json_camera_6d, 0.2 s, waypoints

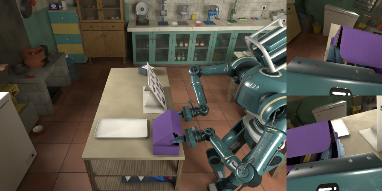R 204 142 1331, -96 20 19, 4 -57 82, 18. L 180 267 1150, -96 21 19, 4 -55 83, 2. Base. Camera 980, -1 -83 -55
{"right": {"position": [0.204, 0.142, 1.331], "rotation": [-0.273, -0.798, -0.538, 0.038, -0.567, 0.823], "gripper": 0.018}, "left": {"position": [0.180, 0.267, 1.150], "rotation": [-0.282, -0.805, -0.521, 0.041, -0.553, 0.832], "gripper": 0.002}, "base": [0.000, 0.000, 0.000]}

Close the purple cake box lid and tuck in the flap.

{"right": {"position": [0.235, 0.117, 1.336], "rotation": [-0.279, -0.796, -0.537, 0.033, -0.566, 0.823], "gripper": 0.040}, "left": {"position": [0.180, 0.267, 1.150], "rotation": [-0.274, -0.809, -0.521, 0.036, -0.550, 0.835], "gripper": 0.000}, "base": [0.000, 0.000, 0.000]}
